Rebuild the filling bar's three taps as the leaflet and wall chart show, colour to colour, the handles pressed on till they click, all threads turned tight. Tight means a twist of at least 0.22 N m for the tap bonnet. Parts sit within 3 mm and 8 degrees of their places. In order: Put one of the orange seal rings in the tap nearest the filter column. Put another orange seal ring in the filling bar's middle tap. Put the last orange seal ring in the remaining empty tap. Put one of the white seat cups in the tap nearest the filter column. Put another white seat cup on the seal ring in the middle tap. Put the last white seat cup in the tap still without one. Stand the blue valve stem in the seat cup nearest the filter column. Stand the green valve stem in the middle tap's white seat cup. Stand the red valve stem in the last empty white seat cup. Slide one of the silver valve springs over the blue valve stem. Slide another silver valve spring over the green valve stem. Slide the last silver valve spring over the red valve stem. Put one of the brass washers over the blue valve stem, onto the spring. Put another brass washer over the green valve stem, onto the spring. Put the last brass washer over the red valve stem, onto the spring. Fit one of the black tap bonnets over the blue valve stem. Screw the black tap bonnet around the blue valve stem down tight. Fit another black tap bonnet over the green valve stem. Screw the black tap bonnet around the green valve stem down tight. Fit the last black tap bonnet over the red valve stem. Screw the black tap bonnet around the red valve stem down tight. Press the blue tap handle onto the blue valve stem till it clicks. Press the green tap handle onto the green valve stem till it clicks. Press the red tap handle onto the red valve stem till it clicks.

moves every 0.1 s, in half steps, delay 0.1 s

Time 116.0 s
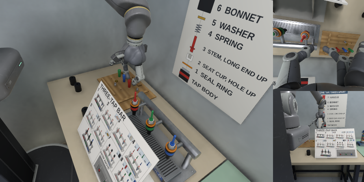C540 R501608402496600507441492580028t500473676i530625657m500524678r470619662e422484398

R464544591500488500500r500504497
R464548591500488500500
R464550593500488500500
R466550591500488500500
R468552586500486500500e499530540
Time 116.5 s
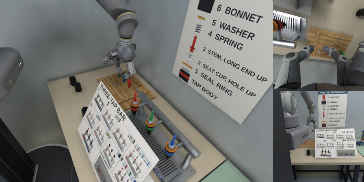C540 R491621428495600506432493573028t500473676i530625657m500524678r470624658e420489411

R466556585500486500500e501532540
R468560582500488498500e499536546
R470562584500490498500e499542548
R467566580500490500500
R473568572500490500500
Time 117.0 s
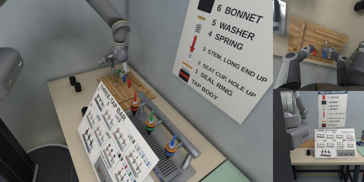C540 R482637452495600504424494565028t500473676i530625657m500524678r470624658e420499424

R476570562502492498500
R481562545502494498500
R490546523
R497526508
R500510502
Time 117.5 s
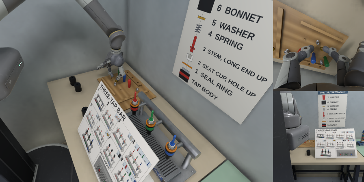C540 R476655467495600503420494559028t500473676i530625657m500524678r470624658e420513435

hold
hold
hold
hold
R500516500
R500534500500500502500
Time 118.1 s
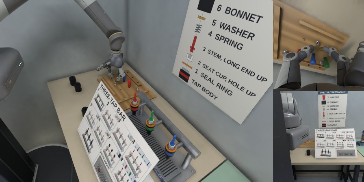C540 R477656467495600504420494559028t500473676i530625657m500524678r470624658e420514435

R500542500
R500540500
R498532500
R500520500e510512497
R500510500
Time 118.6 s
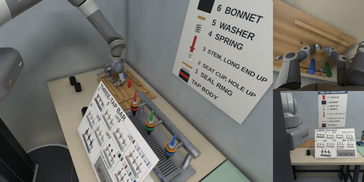C540 R476666467494600503420493559028t500473676i530625657m500524678r470624658e423521437

hold
hold
Rt500508500m500492500
Rt500501500i500499501m500498500
Rt500505499i500496504m500493498r500498502
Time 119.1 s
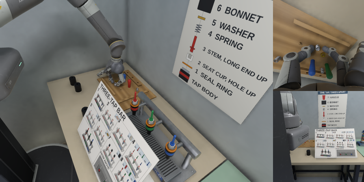C540 R476667467494600504420493559022t500476676i530625657m500521678r470624658e424522436

Rt500505499i500493506m500493498r500494505
Rt500503500i500501499m500498500r500501499
Rt500504501m500498502r500503497
Rt500499500i500506495m500500501r500504496
Rt500503499i500500499m500495498r500497502
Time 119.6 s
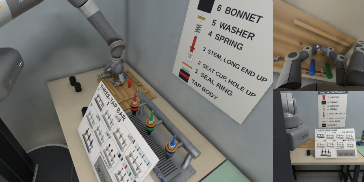C540 R476667467494600504420493559014t500480676i530622660m500517678r470623658e424522436

Ri500494505r500493506
Rt500506499i500492506m500493498r500492506
Ri500492506r500492506
Ri500492506r500492506
Ri500492505r500492505
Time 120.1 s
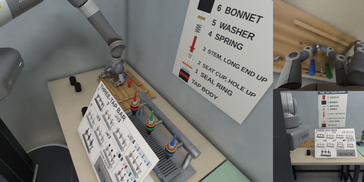C540 R476667467494600504420493559011t500481676i530614665m500516678r470614665e424522436

R500490498t500504498i500492505r500492505
R500474498i500493504m500493497r500492505
R507456491500502500500i500493504r500492504
R521440479500506500500
R536430463500508500500
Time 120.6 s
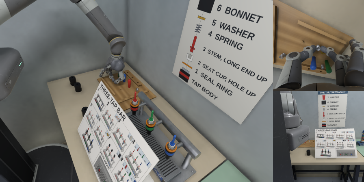C540 R478660466495600504421493560011t500481675i530603672m500516678r470602673e423518435

R548432447500510500500
R556438434500514500500e517464457
R559444428500516500500e521470454
R559448424498516500500e521476458
R559452422498518502500
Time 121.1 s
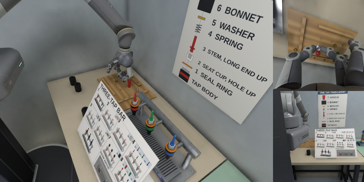C540 R492642449496600505429494570011t500481675i530601673m500516678r470600673e425506425

R559454422500518502500
R558458418500518500500
R556458416500520500500
R552460416500522500500
R552462412498522500500
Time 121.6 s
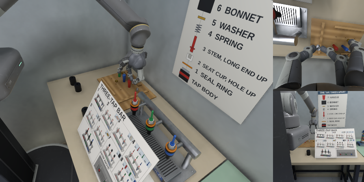C540 R508630426496600506443493582011t500481675i530601673m500516678r470600673e431502414

R550464410498522500500e523494456
R548466409500522500500
R546466407500520500500
R544468407500520500500
R542468407500522500500
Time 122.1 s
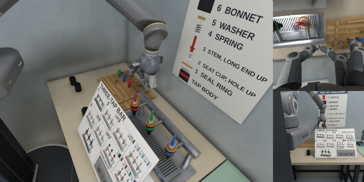C540 R521620401497600506461493592011t500481675i530601673m500516678r470600673e437501402

R541470403500522500500
R537470401500520500500
R535472399500520500500
R533474401500520498500e520510446
R529476400500518498500e520510444
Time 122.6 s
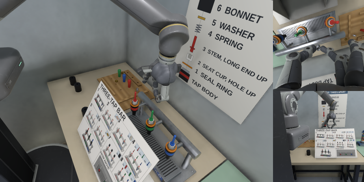C540 R532611374498600507481493598011t500481675i530601673m500516678r470600673e444503390

R527476398500518500500e520514444
R525478396500516500500
R523480396500514500500
R519486398500514500500
R517490403500512500500
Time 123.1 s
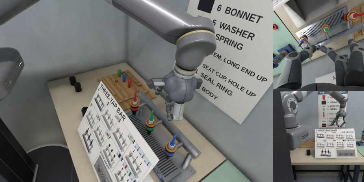C540 R539605345499600507496493600011t500481675i530601673m500516678r470600673e450508374

R513498421500508500500
R508506447500506498500
R504510474
R501506492
hold
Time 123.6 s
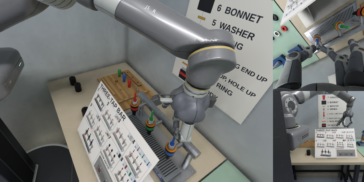C540 R542606329500600508502492600011t500481675i530601673m500516678r470600673e453514362

hold
hold
hold
R500512500
R502524502
R502532502
